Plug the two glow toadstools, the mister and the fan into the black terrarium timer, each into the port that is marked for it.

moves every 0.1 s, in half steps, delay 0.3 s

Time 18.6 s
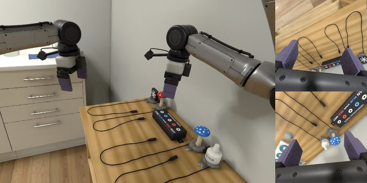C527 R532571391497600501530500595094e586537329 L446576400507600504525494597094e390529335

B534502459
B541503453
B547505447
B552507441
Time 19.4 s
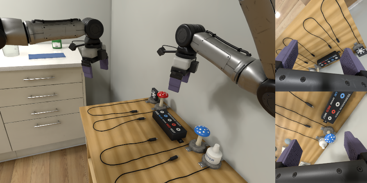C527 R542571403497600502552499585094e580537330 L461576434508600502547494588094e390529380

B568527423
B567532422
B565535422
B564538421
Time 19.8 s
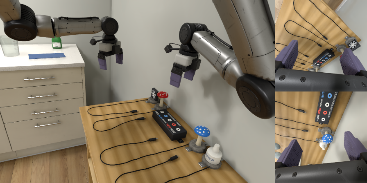C527 R546571412498600503569499572094e569537332 L473576459508600501565494576094e394529420

B561542422
B556545424
B551545427
B546545430
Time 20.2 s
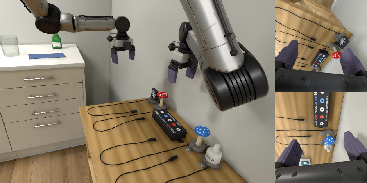C527 R546571419499600503584499555094e551537336 L486575481508600499581494559094e400529462

B541544434
B535542438
B530540443
B525537449
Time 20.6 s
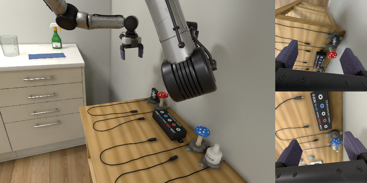C527 R541571423499600503593499536094e529537341 L495575497508600497591494541094e409529497

B520532455
B516528461
B512523468
B509517476
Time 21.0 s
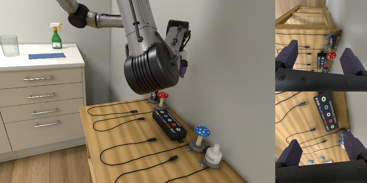C527 R535571424500600504598499520094e509537346 L501575504507600496597494526094e417529520

B506512484
B502506491
hold
hold
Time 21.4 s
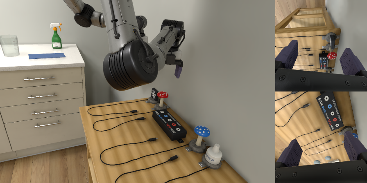C527 R531571424500600503599499512094e497537349 L504575507507600495598494517094e422529531

hold
hold
hold
hold
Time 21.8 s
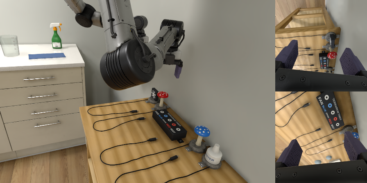C527 R530571423500600503599499511094e495537349 L505575506507600495599494516094e423529532

R489510506500486498460
R476522513501472494460
R462536523500454490460
R453544527499442488460
R449550530499436488460
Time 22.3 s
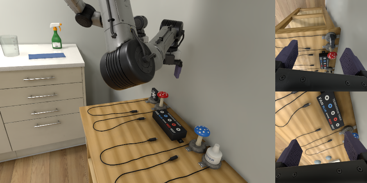C527 R530571424501600503599499514094e495537349 L504575506507600495599494516094e423529532

R451550529497434486500e517496502
R451552529497434486500e519500510
R451552529495436487500e516504515
R451554527493436487500
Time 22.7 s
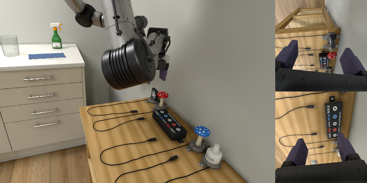C527 R521580429507600504586491550062e496536348 L504575506507600495599494516094e423529532

R455556528493436485500
R457558528493436485500
R457560526491436486500
R458560524488438484500
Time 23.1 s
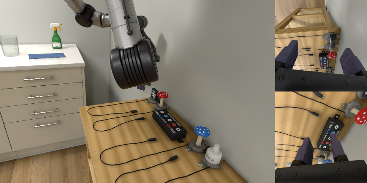C527 R510591435515599506552487585040e500536351 L504575506507600495599494516094e423529532

R460562523486438485500e507518541
R464568522486440485500e507518543
R470570521487448487500e499520543
R472562514492470493500e489520535
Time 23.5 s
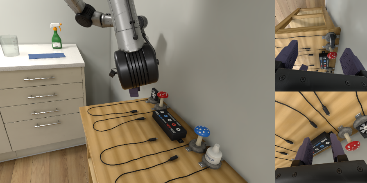C527 R501604441523597508507490599040e500540358 L504576506507600495599494516094e423529532

R480550511498490498500
R491528504
hold
hold
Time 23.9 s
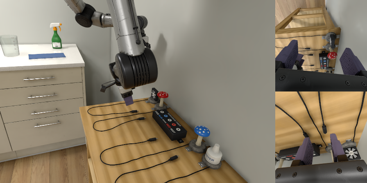C527 R494618445529595509471500596040e500544367 L504576506507600495599494516094e423529532

hold
hold
hold
R511516504499500506481
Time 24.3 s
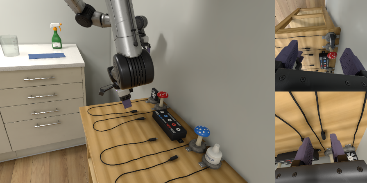C527 R493622445529595509471500596040e498545368 L504575506507600495599494516094e423529532

R521530510496500511500
R527536512495500515500
R525536513495502515500
R525538511495502515500
R523538511497500515500
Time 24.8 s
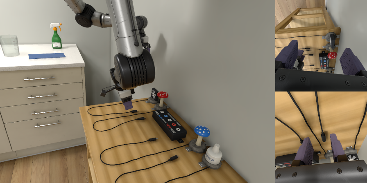C527 R495625446525596508471500596040e499546370 L504576506507600495599494516094e423529532

R516530507498500509500
R509518502
R500508500
hold
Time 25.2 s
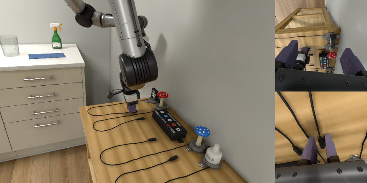C527 R500633449515599505471500596021e502547376 L504575507507600495599494516094e423529532

R500506500500500500479
hold
hold
hold
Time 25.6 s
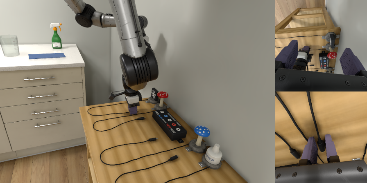C527 R501635449513599504471500596021e502547377 L505576506507600495599494516094e423529532

hold
hold
R500506500
hold
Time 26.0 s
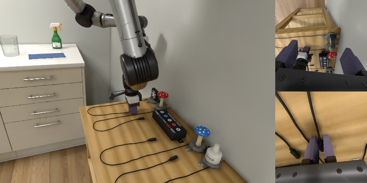C527 R501635449512599504471500596012e502547378 L504576506507600495599494516094e423529532

hold
R502494500511510502500
R504480501522522505500
R506464499533534511500e500482445
R508454500542544515500
R514456499547548516500
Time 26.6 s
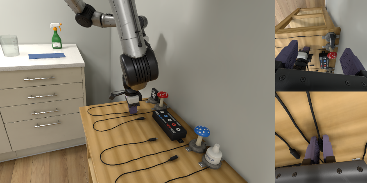C527 R501634449512599506474497596012e502547376 L504576507507600495599494516094e423529532

R516464497547550516500
R520474496547550516500
R521478493547548516500
R523480493549548516500
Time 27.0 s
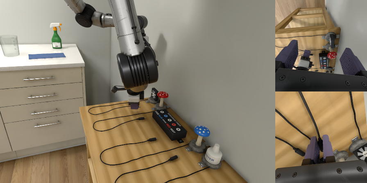C527 R503626449508595530504469595012e500543364 L504575506507600495599494516094e423529532

R523480493549550516500
R523482491547550516500
R525482491547548516500
R528484490547548516500
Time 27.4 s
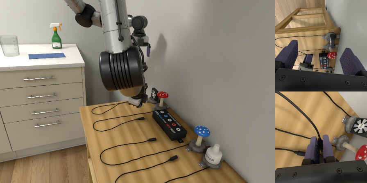C527 R508621448512581557540443572012e490540353 L504575506507600495599494516094e423529532

R530486489547550516500
R532490487547550516500
R534492486547550516500
R538494486547550516500
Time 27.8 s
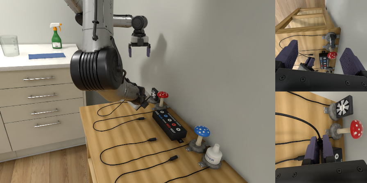C527 R513617446527561575567433531012e476541350 L504575506507600495599494516094e423529532

R535494484547550516500
R535494482547550516500e460516540
R537496484547550516500
R539500489547548516500
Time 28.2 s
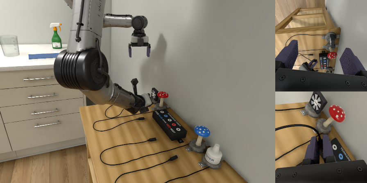C527 R520615443549539578578440482012e466543354 L504575506507600495599494516094e423529532

R542502497547548516500
R546506502545550517500
R545510509543548517500
R537510510536538513500
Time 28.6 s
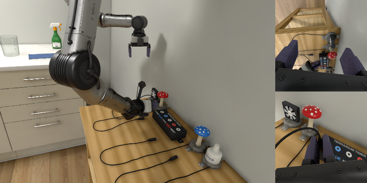C527 R528614440572522566569464437012e460547363 L504576506507600495599494516094e423529532

R528508508524528509500
R515504503513514505500
hold
R500500498500500500500
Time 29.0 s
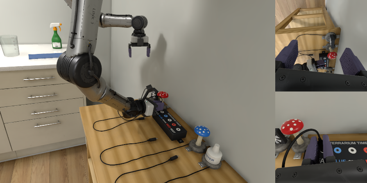C527 R537616441588513545546494412012e458551377 L504575507507600495599494516094e423529532

hold
hold
R500502500
R500506500500502500500
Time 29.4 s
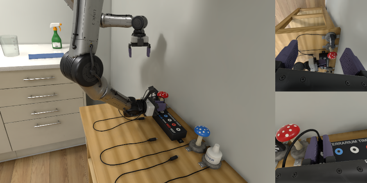C527 R539617441591513540541500409012e459552381 L504575506507600495599494516094e423529532

R502510500
R500512500
R500514500
R500514500
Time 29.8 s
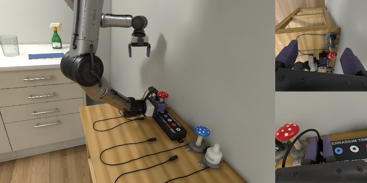C527 R539618441591513540540500408012e459552381 L504576506507600495599494516094e423529532

R500514500
R498516500
R498518498
R498520498
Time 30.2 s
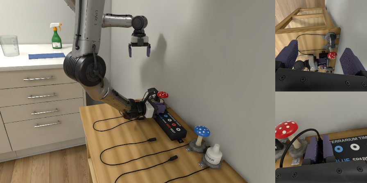C527 R539619441591512539540500408012e460552382 L504575506507600495599494516094e423529532

hold
hold
R498506500
R500500500
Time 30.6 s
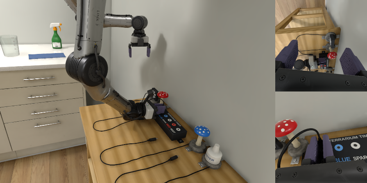C527 R539621441591511539540500408012e462553383 L505576506507600495599494516094e423529532

R500498500
hold
hold
hold
R500500500500500500512
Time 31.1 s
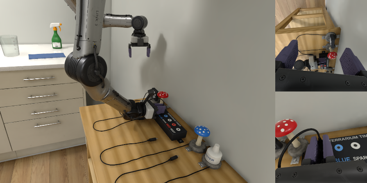C527 R539621441591513540540500408012e461553383 L504576506507600495599494516094e423529532

hold
hold
hold
hold
hold
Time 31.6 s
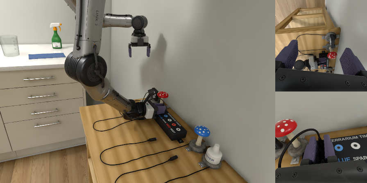C527 R539620441591513540540500408020e461553383 L504575506507600495599494516094e423529532

hold
R482496494496496499500
R464490487491492496500
R453484482473478490500
R454478486457462483500
R459478489449454481500
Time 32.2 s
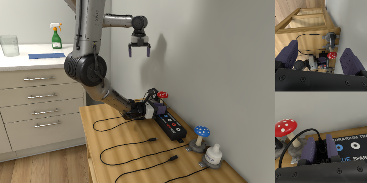C527 R538620441591513540541499409024e460552382 L505575507507600495599494516094e423529532

R460484494449452481517
R465488499449452481500
R471492498449454481500
R473494498448454479500
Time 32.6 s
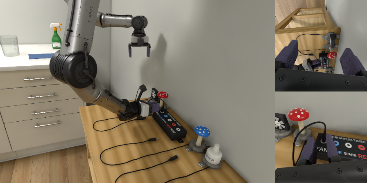C527 R528616438581518556559471424024e456548369 L504575506507600495599494516094e423529532

R471494500449452481500
R473494500449452481500
R475496497449454481500
R472500496449454481500
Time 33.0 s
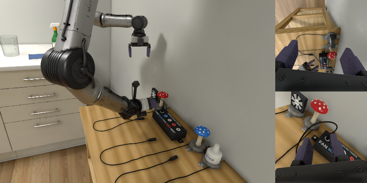C527 R521614437562532571571440464041e458543356 L504575506507600495599494516094e423529532

R474504495449454481500
R476510495449454481500
R476516495447454481500e548492483
R478520493447454481500
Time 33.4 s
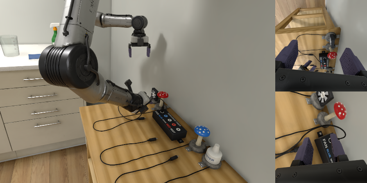C527 R516614437543552574565425515041e462539348 L504576506507600495599494516094e423529532

R482520492449454481500
R480518492449454481500
R477518491447454481500
R480518492447454481500
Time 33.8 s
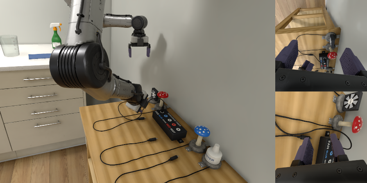C527 R511617435529573561541432561041e471537344 L504576506507600495599494516094e423529532

R486522491447454481500
R490524492449454481500
R492524492449454482500e539516539
R494518493458464487500e530514534
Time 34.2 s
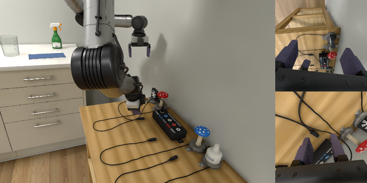C527 R506620433524589539507458591041e481538346 L504575506507600495599494516094e423529532

R497512497471476490500e518512525
R495508497485488495500
hold
hold
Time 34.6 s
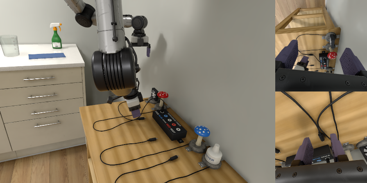C527 R505625432528595515473493596041e488541354 L504575507507600495599494516094e423529532

hold
R515504505499500506480
R533508509497500515500
R546508514494502518500
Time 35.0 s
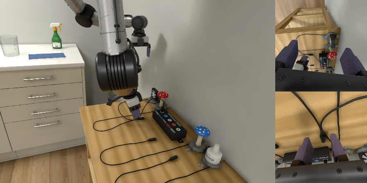C527 R504626431529595510468500595041e489542356 L504575506507600495599494516094e423529532

R544510513494502518500
R539516512495500515500
R535522511496500511500
R522532507497500507500
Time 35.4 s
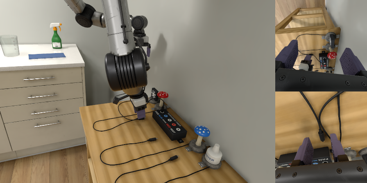C527 R511627434520598507469500595038e494542359 L504575506507600495599494516094e423529532

R503534503
R480524492
R465510489
R460508486
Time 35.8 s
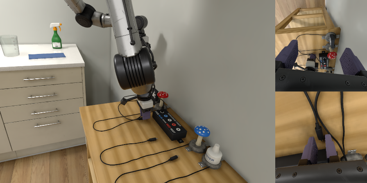C527 R517633435513599504469500595021e499544365 L504575507507600495599494516094e423529532

R469508488500500500480
R482508492
hold
hold
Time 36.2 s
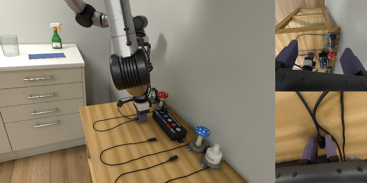C527 R512634434513599505469499595021e496544364 L505575507507600495599494516094e423529532

hold
hold
hold
hold
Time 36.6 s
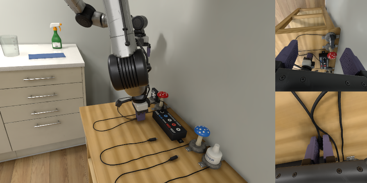C527 R511634434513599506469498595012e495544363 L505575507507600495599494516094e423529532

R497498488
R505490485
R518492478
R526498478
R520506479e516488490
R509508484500500500510
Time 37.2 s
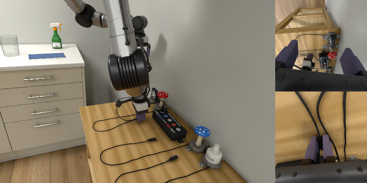C527 R512633432513599505469500595011e496544362 L504576506507600495599494516094e423529532

R503506495500500500507
R500502498
hold
hold
